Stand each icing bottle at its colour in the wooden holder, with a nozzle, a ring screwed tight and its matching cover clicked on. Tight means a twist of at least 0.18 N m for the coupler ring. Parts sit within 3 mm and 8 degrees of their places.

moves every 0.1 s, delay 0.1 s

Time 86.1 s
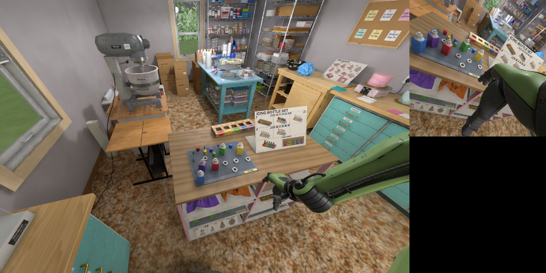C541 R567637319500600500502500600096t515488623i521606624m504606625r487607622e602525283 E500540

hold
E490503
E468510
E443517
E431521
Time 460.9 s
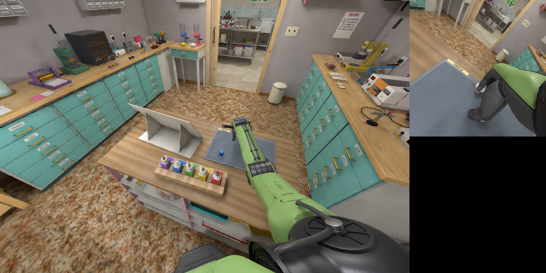C546 R549660406500600500530500595030t515516624i515578626m506544575r490540566e547610309 E483546

B500500479
R498500500
R497499500
R499499500
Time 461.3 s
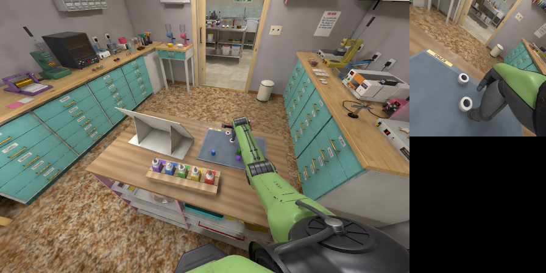C546 R549660406500600500530500595030t515516624i515578626m506544575r490540566e549610308 E483546

hold
R501500500
hold
hold
hold
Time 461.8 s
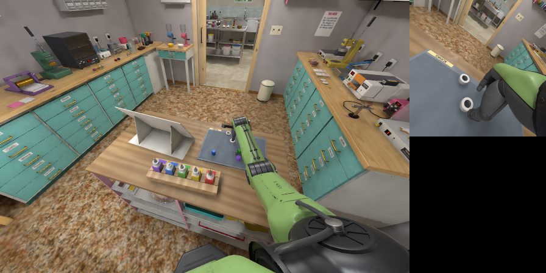C546 R549660406500600500530500595030t515516624i515578626m506544575r490540566e548609308 E483546

hold
R498508500500499500500
R496517500500498500500
R497519500500498500500
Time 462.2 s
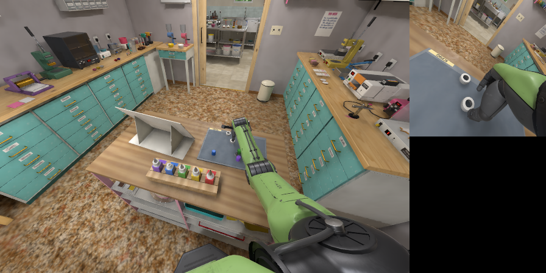C546 R548662406500600500529500596030t515516624i515578626m506544575r490540566e548609309 E483546

R499516501500498500500
R500513500
R500511500500499500500
R500506500
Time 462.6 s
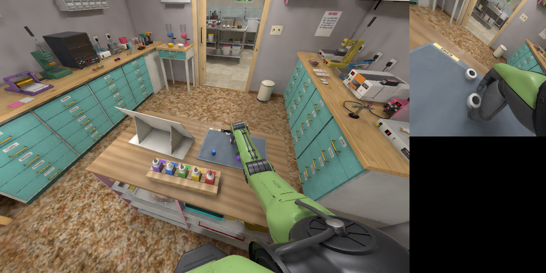C546 R548669406500600500527500596030t515516624i515578626m506544575r490540566e547609309 E483546

hold
hold
Rt500506500i500495500
Ri500494500
Rt500506500
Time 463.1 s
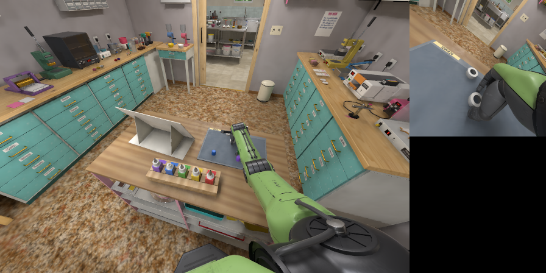C546 R548670406500600500526500597027t515518625i515576626m506544575r490540566e546608310 E483546

Rt500505500i500494500
Rt500504500i500494500
Rt500504500i500494500
Rt500505500i500493500
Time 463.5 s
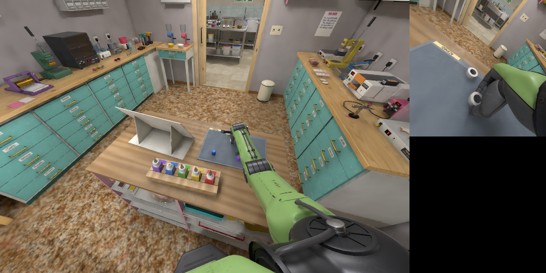C546 R548670406500600500526500597018t515524625i515569626m506544575r490540566e546608310 E483546

Rt500503499i500496499
Rt501507498i501492497m501500498r500500499
Rt501511497i501488496m501500497r500500497
Rt501512497
Rm500500497r500500497
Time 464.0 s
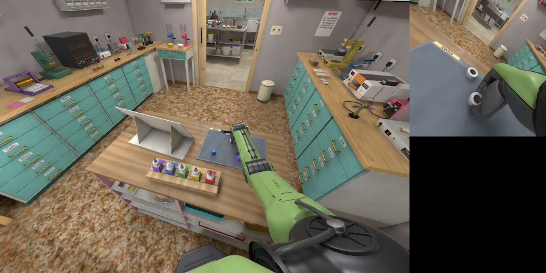C546 R548670406500600500526500597016t515525624i515567625m506544573r490541565e546608310 E483546

Rm500500497r500500497
Rm500500497
Rm500500497r500500497
R500498500
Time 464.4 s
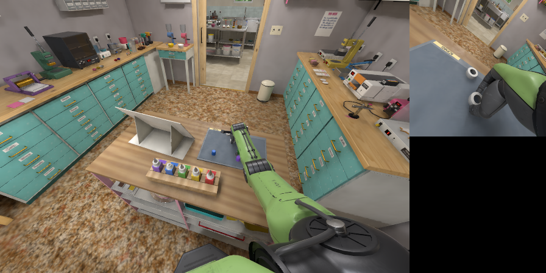C546 R548670406500600500526500597015t515525624i515567625m507544569r490541561e546608310 E483546

R500488500500501500500m500500497r500501497
R499477498
R495469491500502500500m500500497r500501498
R490467481
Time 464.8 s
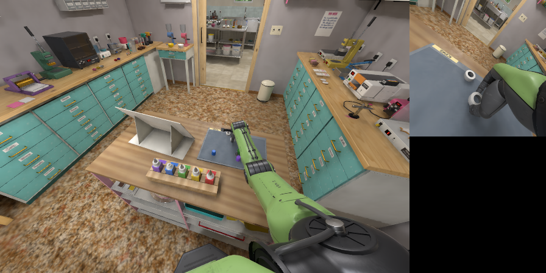C546 R547665406500600500527500596015t515525624i515567625m507544566r490541558e547609309 E483546

R483471469500499500500t500511498m500501498r500501498
R477478460500497500500
R474483455500495500500
R474483455499494500500
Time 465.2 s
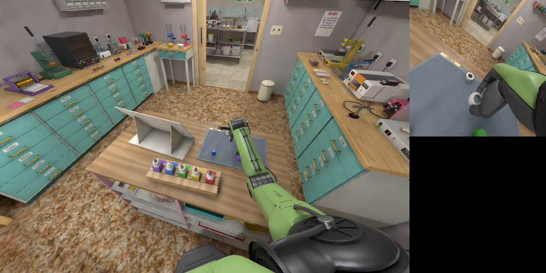C546 R541653394500600501527499596016t515525624i515567625m507545564r490542556e550618299 E483546

R474484455499493500500
R473484455499492500500
R473483455499491500500
R473483455499489500500
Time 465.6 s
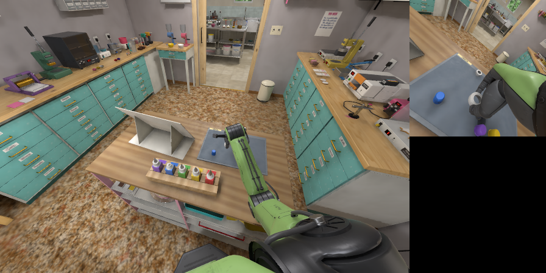C546 R531645375500600501517499599016t515525624i515567625m507545563r490543555e550626286 E483546

R473483455499488500500
R473483455499487500500
R473484455499486500500
R473486455499485500500
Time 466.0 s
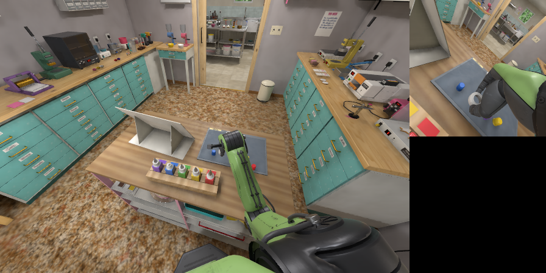C546 R520638357500600501500499600016t515525624i515567625m507545563r490543555e545632277 E483546

R474491457499484500500
R476497461499484500500
R480502468499486500500
R485503476499489500500
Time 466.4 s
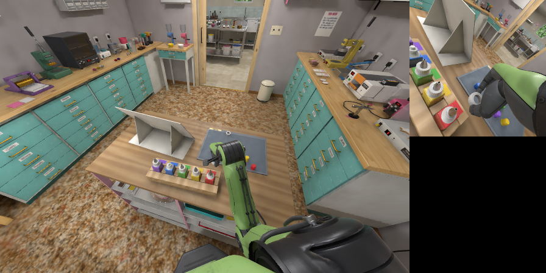C546 R510634339500600501478499598016t515525624i515567625m507545563r490543555e535635266 E483546

R491502486
R496501495
hold
hold
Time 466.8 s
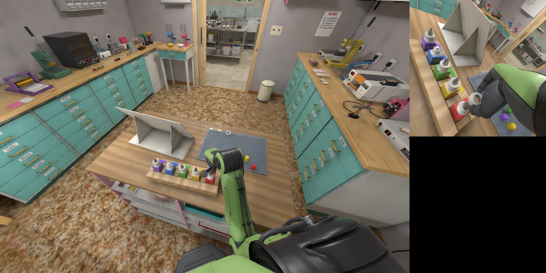C546 R506634332500600500468500595016t515525624i515567625m507545563r490543555e531636260 E483546

R499500500500500500500
hold
R499504500
R500512500
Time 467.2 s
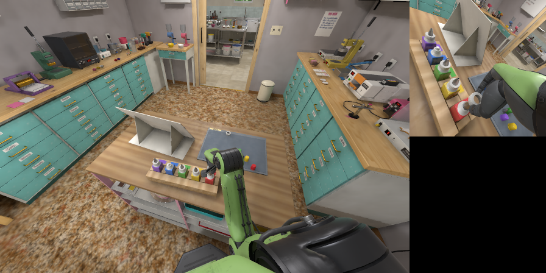C546 R506635332500600500468500595016t515525624i515567625m507545563r490543555e531636260 E483546

R500517500
R500517500
R500512500
hold
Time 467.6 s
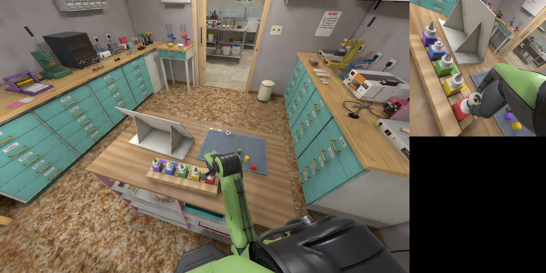C546 R506641332500600500468500595016t515525624i515567625m507545563r490543555e532637256 E483546

R500501500
hold
Rt500512497i502489498m500500499r500501500
R500501500
R500503500
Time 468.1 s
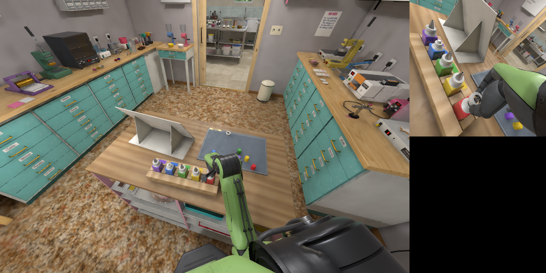C546 R506642332500600500468500595016t514525624i515567625m507545563r490543555e532637254 E483546

R500505500
R500505500
R500505500
R500505500
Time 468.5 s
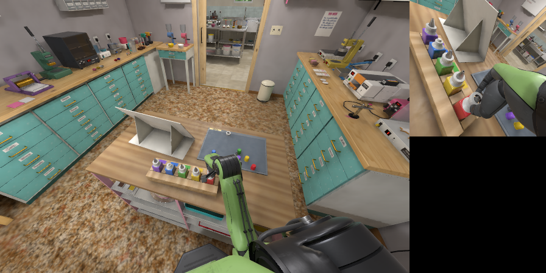C546 R506644332500600500468500595016t514526624i515568626m507545563r490543555e533637253 E483546

R500506500
R500506500
R500505500
hold
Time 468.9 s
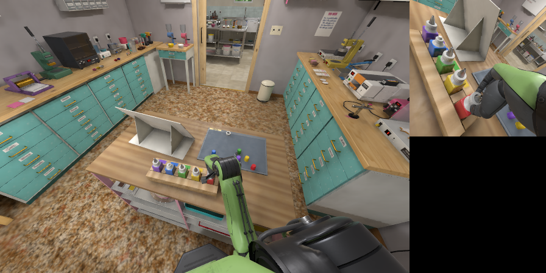C546 R506646332500600500468500595016t514526624i515568626m507545563r490543555e533637252 E483546

hold
Rm500500501
Rt500500499i500500499m500500502r500499501
Rt499495500i500505500m500500503r500499502
Rt495496500i505504500r500499503
Rt488500500i511500500m500500502
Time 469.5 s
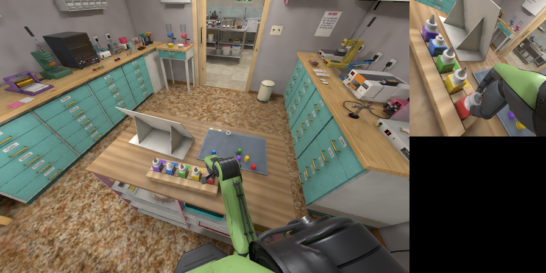C546 R506646332500600500468500595018t513524624i515569625m507545564r490543556e533637252 E483546

Rt484506500i516494500m500500502r500500502
Rt485509500i514492500
Rt494510500i507491500m500500502r500500502
Rt503512500i498490499
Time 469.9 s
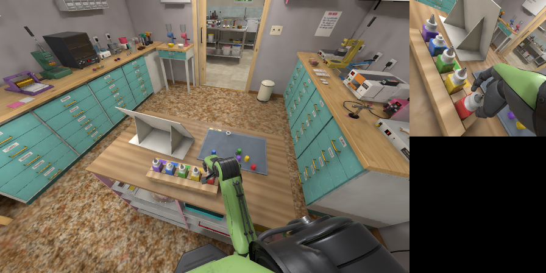C546 R506647332500600500468500595015t497526624i531566626m507545567r490542559e533637251 E483546

Rt510513499i493487497
Rt512508500i493490497
hold
Rt511506500i493492497m500500501
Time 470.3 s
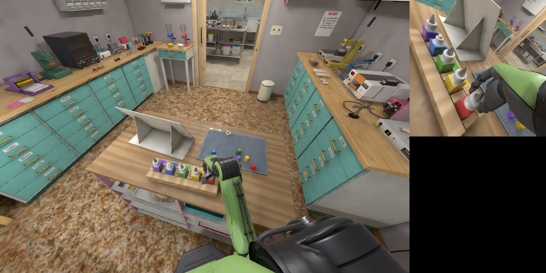C546 R506646332500600500468500595004t498533624i531560626m507545568r490542560e533637251 E483546

Rt512508499i492492497r500500501
Rt513508498i492492497
Rt514509497i492492496
Rt513511496i492491496
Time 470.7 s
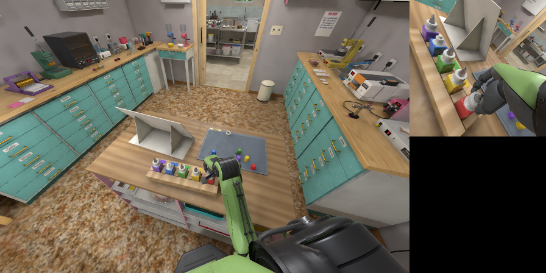C546 R506646332500600500468500595011t503529625i526563626m507545569r490542561e533637251 E483546

Rt513512496i493490496
Ri495488497
Rt504500500i496501500
Rt502498500i498503500
